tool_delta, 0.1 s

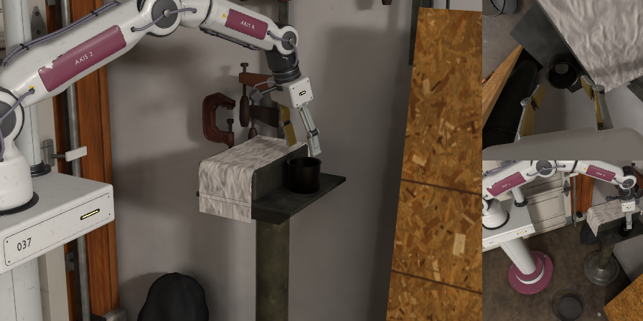R 149 551 1886, 23 96 17, -54 -2 84, 86. Camera 1416, 0 30 95, 100 0 0

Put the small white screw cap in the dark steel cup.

R498500449500498500528
